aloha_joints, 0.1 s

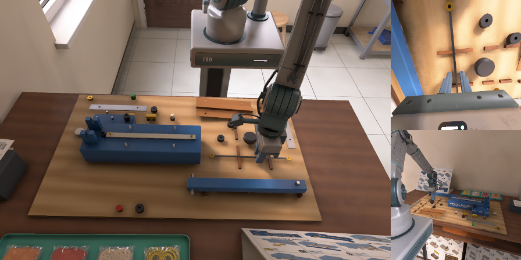R joints -31 49 -31 103 38 39 70, 565 76 28, 0 0 -100, -100 2 0, 19. Torso joints 531. Base. Camera 978 -125 646, -63 2 -77, 0 100 3
[-0.547, 0.852, -0.537, 1.805, 0.661, 0.673, 1.218, 0.17, 0.531, 0.000, 0.000, 0.000]

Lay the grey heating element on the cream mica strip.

[-0.549, 0.853, -0.539, 1.805, 0.663, 0.674, 1.226, 0.00, 0.531, 0.000, 0.000, 0.000]
